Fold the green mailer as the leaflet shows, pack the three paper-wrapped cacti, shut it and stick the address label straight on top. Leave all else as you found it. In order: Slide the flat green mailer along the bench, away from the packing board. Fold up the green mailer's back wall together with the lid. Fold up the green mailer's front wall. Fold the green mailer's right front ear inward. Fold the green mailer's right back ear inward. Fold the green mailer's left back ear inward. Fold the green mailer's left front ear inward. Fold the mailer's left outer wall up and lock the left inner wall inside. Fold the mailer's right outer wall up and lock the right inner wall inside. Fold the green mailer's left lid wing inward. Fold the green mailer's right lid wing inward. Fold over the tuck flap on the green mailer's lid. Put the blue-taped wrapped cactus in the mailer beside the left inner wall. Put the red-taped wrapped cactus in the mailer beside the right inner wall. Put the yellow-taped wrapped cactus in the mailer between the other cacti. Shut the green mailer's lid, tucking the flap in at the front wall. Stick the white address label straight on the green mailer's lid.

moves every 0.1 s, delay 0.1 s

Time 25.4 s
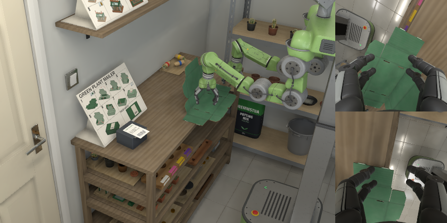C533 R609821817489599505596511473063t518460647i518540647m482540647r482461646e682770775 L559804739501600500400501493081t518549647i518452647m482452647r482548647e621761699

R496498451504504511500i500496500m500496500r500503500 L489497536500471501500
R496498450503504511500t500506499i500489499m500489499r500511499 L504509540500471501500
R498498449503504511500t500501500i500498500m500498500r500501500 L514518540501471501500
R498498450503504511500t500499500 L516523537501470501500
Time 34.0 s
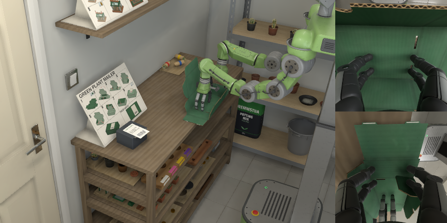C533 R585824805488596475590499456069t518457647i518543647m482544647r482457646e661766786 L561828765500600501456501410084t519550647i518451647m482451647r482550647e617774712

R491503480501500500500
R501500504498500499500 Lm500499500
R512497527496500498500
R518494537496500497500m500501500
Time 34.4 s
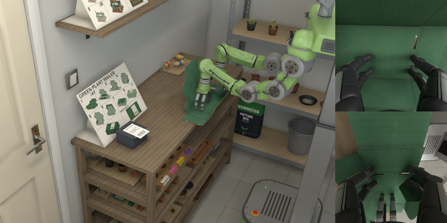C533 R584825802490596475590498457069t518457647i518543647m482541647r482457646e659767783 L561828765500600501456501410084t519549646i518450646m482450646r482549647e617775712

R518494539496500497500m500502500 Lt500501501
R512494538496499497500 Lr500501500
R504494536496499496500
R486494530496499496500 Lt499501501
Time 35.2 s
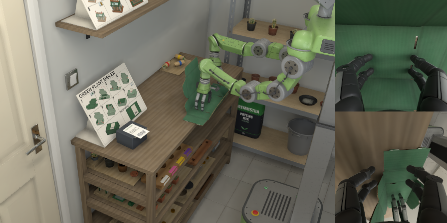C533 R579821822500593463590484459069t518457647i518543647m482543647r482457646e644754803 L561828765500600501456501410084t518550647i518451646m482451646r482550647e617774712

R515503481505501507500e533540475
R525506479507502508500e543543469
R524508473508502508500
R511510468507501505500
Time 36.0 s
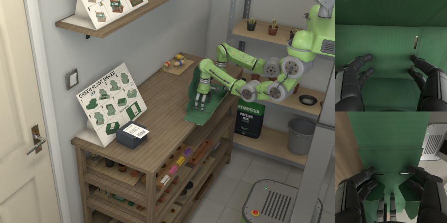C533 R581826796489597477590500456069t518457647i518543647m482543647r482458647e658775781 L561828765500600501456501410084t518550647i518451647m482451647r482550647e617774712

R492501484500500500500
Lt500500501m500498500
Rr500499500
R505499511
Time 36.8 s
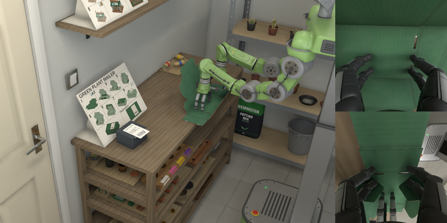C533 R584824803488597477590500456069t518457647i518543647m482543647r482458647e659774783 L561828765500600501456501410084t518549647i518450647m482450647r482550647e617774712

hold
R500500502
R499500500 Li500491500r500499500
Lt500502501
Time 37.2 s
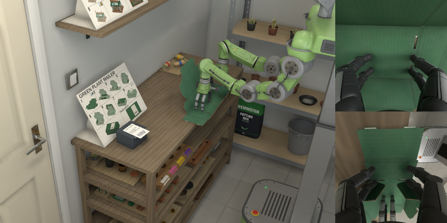C533 R587823808489597477590500456069t518457647i518543647m482543647r482457647e660773786 L561828765500600501456501410084t519550647i518450647m482450647r482550647e617774712

hold
hold
R501493502500506499500t500505500i500495500m500495500r500505500
R502486504500514498500t500511500i500490500m500489500r500510500 Lt500502500m500498500
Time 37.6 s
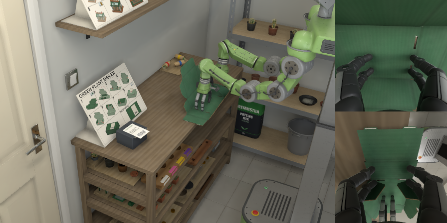C533 R587822808488597477588500453068t518458647i518542647m482543647r482458647e661773786 L561828765500600501456501410084t519550647i518450647m482450647r482550647e617774712

R502480506501526497500t500512500i500488500m500488500r500512500
R502478506502538496500t500512500i500488500m500488500r500512500
R500477501502544495500t500504499i500494499m500494499r500506499
R497479494502545494500t500514496i500480494m500480494r500520494
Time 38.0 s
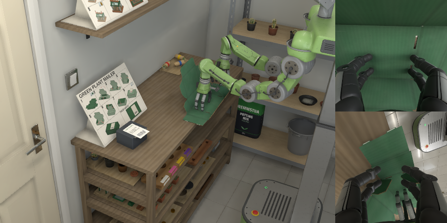C533 R588814811484598485560498420042t518471647i518530647m482530647r482470647e662773785 L561828765500600501456501410084t519550647i518450647m482450647r482550647e617774712

R492486485501545494500t500502500i500497500m500497500r500503500
R489495479501545494500t500509498i500487497m500488497r500513497
R489506480502545495500t500495502i500507503m500506503r500494503
R491515484502543495500
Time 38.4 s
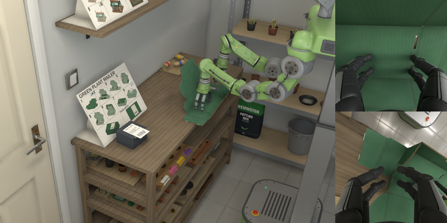C533 R585809804487599498496497400023t518479645i518518645m482519644r482481644e660774781 L561828765500600501456501410084t519550647i518450647m482450647r482550647e617774712

R495522491501531496500i500508502
R498524497500518498500
R499521499500508500500 Lt499502501
R500515500m500501500
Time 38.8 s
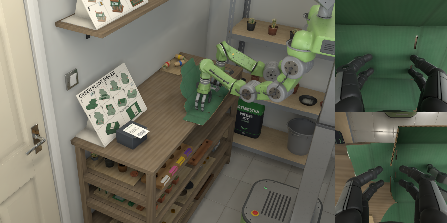C533 R583818801492600504457500410036t518474646i518526647m482525647r482475647e658778777 L561828765500600501456501410084t519550647i518450647m482450647r482550647e617774712

R500508501
R500503500 Lt499503500
hold
hold
Rt500503500i500497500m500497500r500504500
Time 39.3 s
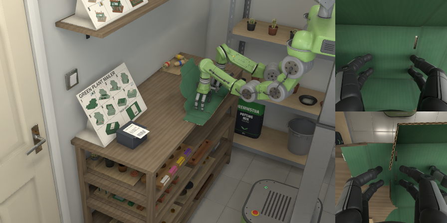C533 R583821801492600504457500410037t518474646i518526647m482526647r482475647e659780777 L561828765500600501456501410084t518550647i518450647m482450647r482550647e617774712

Rt500505500i500495500m500495500r500506500 Li500491499
Ri500495500m500495500r500506500 Lt500503500
Rt500505500i500495500m500495500r500506500
Rt500505500i500495500m500495500r500506500 Li500496500
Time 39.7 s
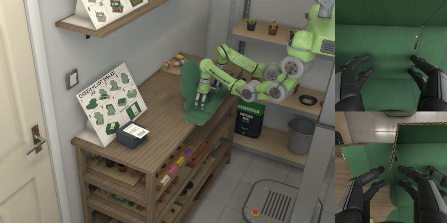C533 R583821801492600504457500410027t518478646i518522647m482522647r482480647e659780777 L561828765500600501456501410091t518551646i518444646m482451646r482550647e617774712

Rt500505500i500495500m500495500r500506500 Li500500501
Rt500505500i500495500m500495500r500506500 Lt500501501i500502501
Rt500505500i500495500m500495500r500506499 Lt500500501i500501501m500500501r500498500
Rt500505500i500495500m500495500r500506499 Lt500494501i500510501m500507501r500492500
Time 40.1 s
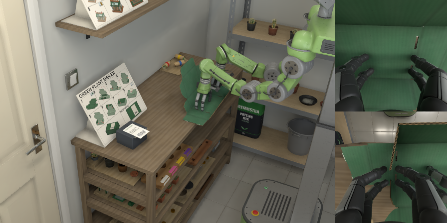C533 R583821801492600504457500410014t518486646i518515647m482515647r482488647e659780777 L561828765499600501456500410093t518551646i518442646m482451646r482550647e617774712

Rt500505500i500495500m500495500r500506500 Lt500488500i500519501m500518500r500483500
Rt500505500i500494500m500494500r500505500 Lt500482499i500527500m500525498r500477498
Rt500505500i500494500m500494500r500505500 Lt500484500i500524501m500523499r500479499
Rt500505500i500494500m500494500 Lt500489500i500515501m500511500r500485499
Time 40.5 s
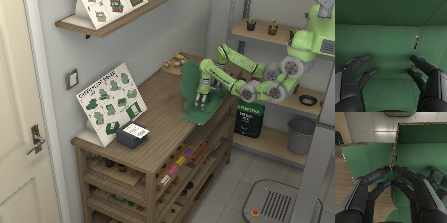C533 R583821801492600504457500410002t518492647i518509647m482510647r482493647e659780777 L561828764500600501456501410083t518548646i518448646m482470645r482545647e617774712

Rt500501500i500498499m500497499r500503499 Lt500494500i500509501m500495501r500492500
Rt500504498i500492496m500492496r500509496 Lt500497500i500506501m500490501r500496500
Rt500509495i500486492m500486492r500516492 Lt500498500i500503501m500489501r500498500
R500501501t500511494i500484491m500483491r500518490 Lt500499500i500501501m500489501r500499500
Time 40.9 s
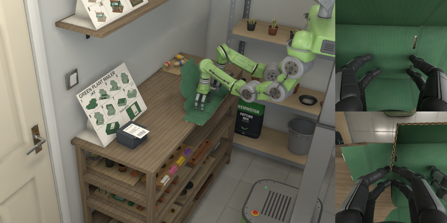C533 R583821801492600504457500410000t518492647i518508647m482508647r482493647e659780777 L561828765500600501456501410082t518548646i518450646m482468645r482546647e617774712

Lt500500501i500499501m500490501r500500501
Ri500485493r500517491 Li500498501m500490501
Li500497501m500491501r500501500
Lt500501500m500492501r500501500
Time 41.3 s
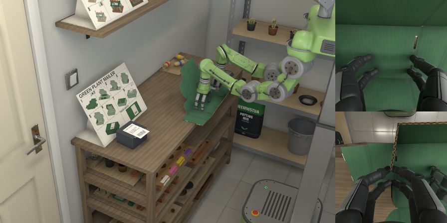C533 R583821801492600504457500410000t518493646i518507646m482508646r482494646e659780777 L561828765500600501456501410083t519549647i518450646m482461646r482547647e617774712

Li500496501r500502500
R499504499499500498500 Lt500500501i500500501m500490501r500501500
R499508498498500497500
R499512498498500496500
R498515497498500496500 Lr500501500
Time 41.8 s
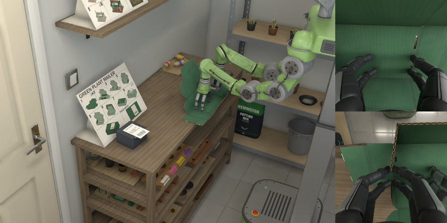C533 R583822800493600503457500410000t518493646i518507646m482507646r482494646e658779777 L561828765499600501456501410083t519549647i518451646m482459646r482547647e617774712

R498518496498500495500m500486494r500517492
R499520495498500495500i500485493m500485494
R501521496499500496500
R502519497500500497500
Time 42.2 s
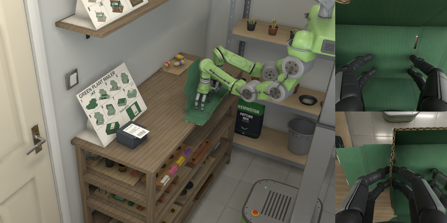C533 R582825799499600501456501410000t518493646i518507645m482507645r482493646e655778778 L561828765499600501456501410082t518550647i518451646m482457646r482548647e617774712

R503519497
R503518497500500498500 L503514496
R503518497 L501506497
L499498498
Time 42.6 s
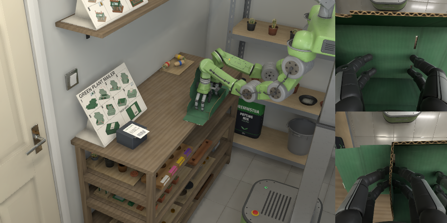C533 R582828799500600503456502410000t518493645i518507645m482507646r482493646e654779777 L561828765499600501456500410083t518549647i518450646m482456646r482548647e617774712

L498497500t500501499
Lt500501499m500497500r500502500
hold
L499500500
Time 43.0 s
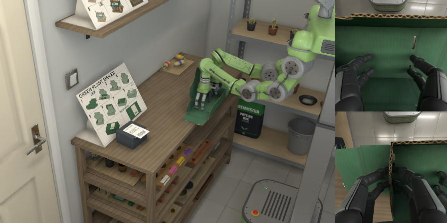C533 R582828799500600503456503410000t518493645i518506645m482507645r482493646e654779777 L561827765500600500456500410083t518549646i518450647m482451647r482549647e617773713

L499499499t500496500i500503500m500503500r500497500
L499491493t500491500i500508500m500509500r500491500
L497484485501502500500t500498500i500501500m500501500r500499500
L495486478504514501500t500493500i500512500m500512500r500489500
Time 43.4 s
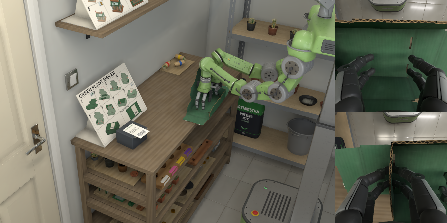C533 R582828799500600503456503410000t518493645i518506645m482507645r482493646e654779777 L561824762500600500455500411073t518544646i518455647m482455647r482545647e617773712

L492492474506528502500t500503500i500502500m500502500r500498500
L490497472508537502500t500498500i500505500m500505500r500495500
L488500472509541503500t500498500i500503500m500503500r500497500
L487501473509542503500t500483498i500522496m500522496r500479496
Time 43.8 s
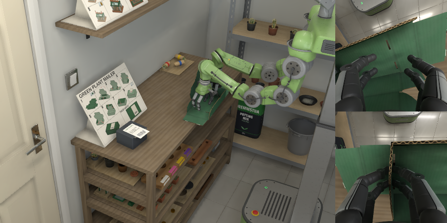C533 R582828799500600503456503410000t518493645i518506645m482507645r482493646e654779777 L558821749499599513417507445066t518542647i518460647m482460647r482540647e620776700

L487502474510543503500t500498500i500502500m500502500r500498500
L486502474510543503500t500500501
L485503474510543504500t500504501
L483502474510543504500
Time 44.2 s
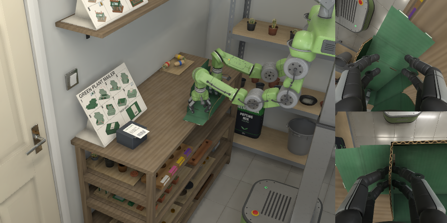C533 R582828799500600503456503410000t518493645i518506645m482507645r482493646e654779777 L553821739506597525400506499057t518538647i518465647m482465647r482535647e618776694

L481503478509539503500
L473503492505524502500
L468503507501509501500
L480502523
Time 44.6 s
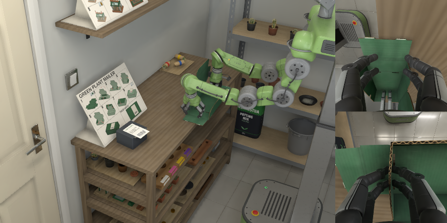C533 R582828799501600503456503410000t518493645i518506645m482507645r482493646e654779777 L542822734516594531410501545059t518537647i518463647m482463647r482537647e605768692

L499502530
L518502515500499503500
L530501497501499506500
L534503493500499506500
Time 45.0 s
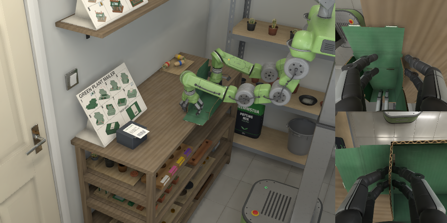C533 R582828799501600503456503410000t518493645i518506645m482507645r482493646e654779777 L546822740513594531410498544059t518537647i518463647m482463647r482538647e606769695

L532505501498499505500
L524508518496499503500
L516509533495500501500r500496500
L510507534r500497500
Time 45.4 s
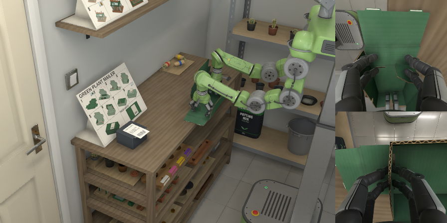C533 R582828799501600503456503410000t518493645i518506645m482507645r482493646e654779777 L558824743506596528410493543059t518537647i518463647m482463647r482539647e621777692

L506505523m500499500
L495500495501500499500
L483496468502500498500
R504518497499500498500 L478494456502501497500r500501500
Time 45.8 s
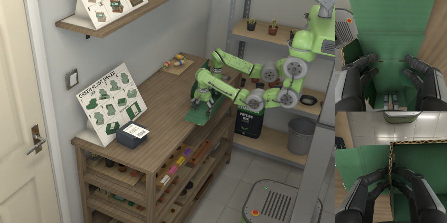C533 R582828799500600503456503410000t518493645i518506645m482507645r482493646e654779777 L558825747506596527410494543059t518537647i518463647m482462647r482536647e621777696

L481495456502501497500r500502500
L496496460502500497500
L513497469502500498500
L525498492501501498500
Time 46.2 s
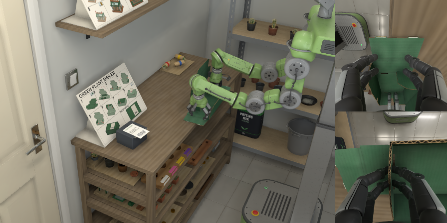C533 R582828799501600503456503410000t518493645i518506645m482507645r482493646e654779777 L554822729510595531410496543059t518537647i518463647m482462647r482537647e619776688

L526500514501500498500
L507501522501500500500
L486502520500500503500
L480503523498500504500
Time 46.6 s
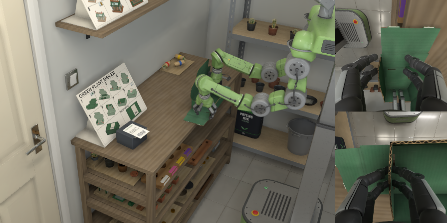C533 R582828799501600503456503410000t518493645i518506645m482507645r482493646e654779777 L559822734510594532410494544059t518537647i518463647m482461647r482537647e623778688

L487506528497499503500m500501500
L499507532496499502500
L510508535496500502500m500503500
L517507540
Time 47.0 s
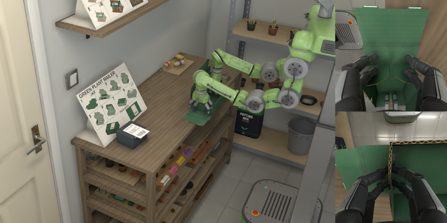C533 R582828799501600503456503410000t518493645i518506645m482507645r482493646e654779777 L557824745507596527410494544059t518537647i518463647m482461647r482537647e620777693

L519505542
L514504529
L505502511500499500500
Lm500498500
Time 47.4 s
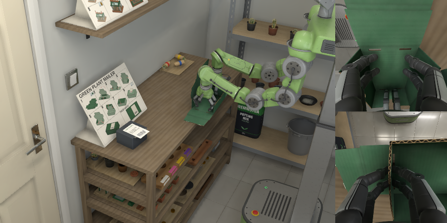C533 R582828799501600503456503410000t518492645i518506645m482507645r482493646e654779777 L563826758506596526410494544059t518537647i518463647m482465647r482537647e622778699

L498500497m500497500
L492498484m500496500r500502500
L485495469
L481494462m500496500
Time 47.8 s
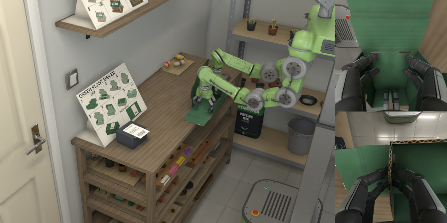C533 R582828799501600503456503410000t518493645i518506645m482507645r482493646e654779777 L560825751506596526410494543059t518537647i518463647m482463647r482537647e621778696

L481494465
L489498479m500499500
Lm500501500r500499500
L499501501
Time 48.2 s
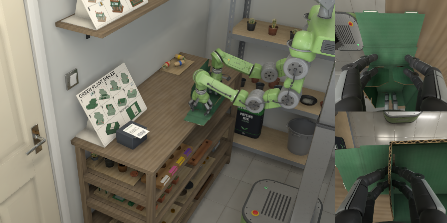C533 R582828799501600503456503410000t518492645i518506645m482507645r482493646e654779777 L556823741506596527410494543059t518537647i518463647m482461647r482538647e620777693

hold
hold
hold
L498501501
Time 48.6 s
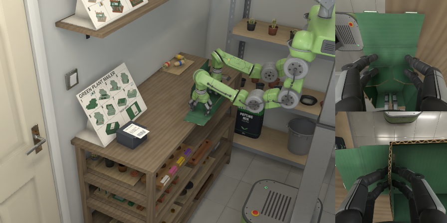C533 R582828799501600503456503410000t518492645i518506645m482507645r482493646e654779777 L556823742506596526410494543059t518537647i518463647m482462647r482538647e620777693

L497501502
hold
hold
L498501483499497506500t500499500i500502500m500502500r500498500
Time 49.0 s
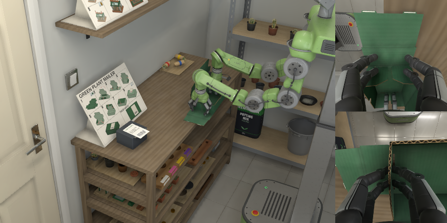C533 R582828799501600503456503410000t518492645i518506645m482507645r482493646e654779777 L555823742506596526410494543059t518537647i518463647m482462647r482538647e619777693

L497500466498493511500t500497499i500505499m500505499r500495499
L498498459498491513500t500492499i500512498m500511498r500489498
L498498460498491514500t500499500i500499500m500501500r500500501
L501501460498492514500i500496501m500497501r500503501
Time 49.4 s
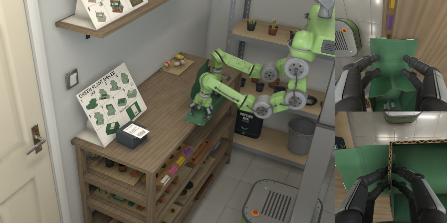C533 R582828799501600503456503410000t518492645i518506645m482507645r482493646e654779777 L554822725484596523408477533047t518532646i518470646m482469646r482531646e632783685

L505506463498492513500
L508516473498491513500t500502500i500498500e543511484
L506523485498491513500
L493520498498492514500
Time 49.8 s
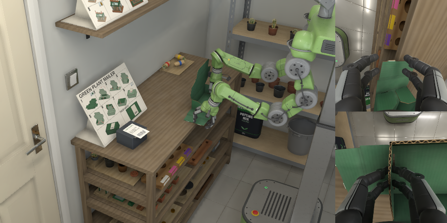C533 R582828799501600503456503410000t518493645i518506645m482507645r482493646e654779777 L556827713463591518411460522056t518536646i518464647m482464647r482535647e650788678

L481510508498491513500
L484494506502488505500
L493482500508486497500
L499472499514484493500
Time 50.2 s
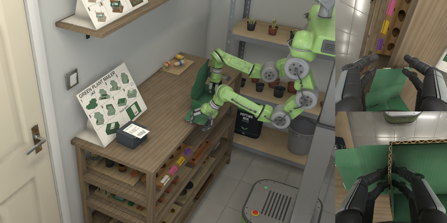C533 R582828799501600503456503410000t518493645i518506645m482507645r482493646e654779777 L551827714452587513413451508056t518536646i518464646m482463647r482536647e651789678

L502468503518484490500
L504467511518489488500
L507468520515495489500m500502500
L510471529512500491500
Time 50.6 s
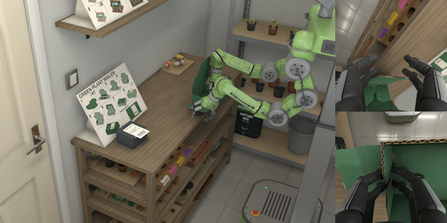C533 R582828799501600503456503410000t518492646i518506645m482506645r482493646e654779777 L553813716461588526408465480056t518536646i518464646m482463647r482536647e646787679

L513475537509502492500m500502499
L516482542505502492500
L518490545501502492500
L518499547495502490500
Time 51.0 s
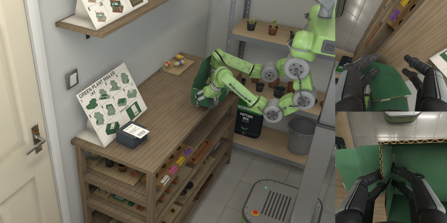C533 R582828799501600503456503410000t518492646i518506645m482506645r482493646e654779777 L559804732471589536405478479056t518536646i518464646m482464646r482536647e641784682

L515507546491499487500
L501510537490489483500m500500501
L490513529490478480500m500488504
L486511521492475484500m500480506
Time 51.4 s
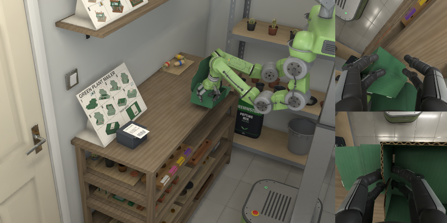C533 R582828799501600504456504410000t518492646i518505645m482505645r482492646e654779777 L563806746488597523405496470052t518536646i518468646m482478643r482536647e630777692

L489507516494476489500i500492502m500480505
L490504510495476491500m500484502
L492502507496476492500
L500506506496469494500
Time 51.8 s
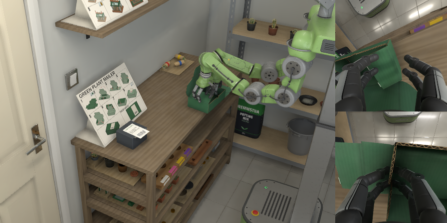C533 R582828799501600503456503410000t518493645i518506645m482506645r482492646e654779777 L558808752500599512422508438056t518536646i518464647m482459648r482536647e619771702

L507509506496465497500m500498500
L507507504497477499500m500501500
L502503502499492500500m500502500
Li500499500m500505499
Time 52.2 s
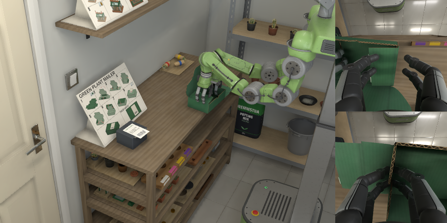C533 R582828799501600503456503410000t518493645i518506645m482506645r482492646e654779777 L560810753500600508451507413055t518536646i518465647m482457647r482536647e618772704

Lm500506499
Li500498500
Lm500503500
L499502502t500499500i500501500r500498500
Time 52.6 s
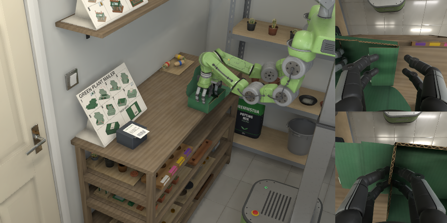C533 R582828799501600503456503410000t518493645i518506645m482506645r482492646e654779777 L560810753500600508451507413056t518536646i518465646m482463647r482536647e618772704

L493507508499503500500t500495500i500505500m500505500r500495500
L486513515497506499500m500505500r500495500
L487517514497505500500t500495500i500505500m500505500r500495500
L494519507498502501500t500495500i500504500m500505500r500495500
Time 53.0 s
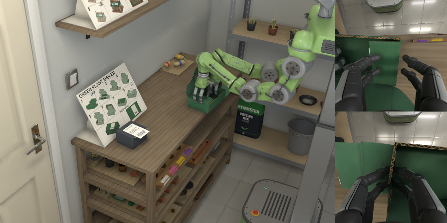C533 R582828799501600503456503410000t518493645i518506645m482506645r482492646e654779777 L557813757502600505446505416048t518532646i518468646m482467647r482532647e615770707

L499518501498501502500t500495500i500504500m500505500r500494500
L499515499498500502500t500495500i500504501m500505500r500494500
L498514498t500495500i500499501m500505500r500494500
L497512497498500501500t500495500m500505500r500500499
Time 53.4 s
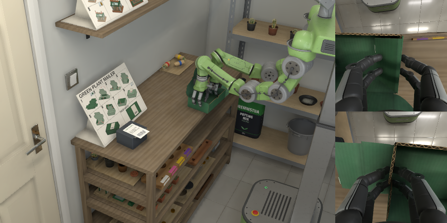C533 R582828799501600503456503410000t518493645i518506645m482506645r482492646e654779777 L556821757500600503445502416037t518525647i518472647m482473647r482525647e615773709

L497510496t500497499i500505499m500505499r500494498
L497508496499500501500t500496499i500510498m500508498r500491498
L497506496t500496499i500511498m500508498r500490498
L497504496t500496499m500507498
